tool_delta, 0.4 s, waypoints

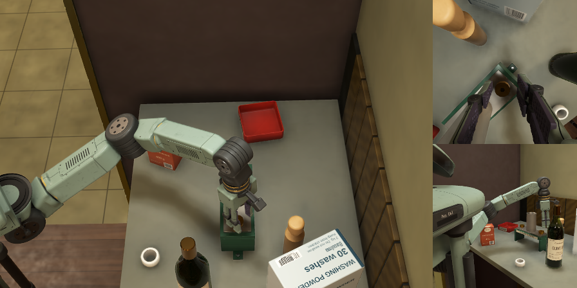R 11 1275 717, 7 100 -6, -72 0 -70, 42. Base. Camera 1442, -3 80 60, 100 4 0

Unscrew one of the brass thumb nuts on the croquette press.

R485501511499490514500 B500500500
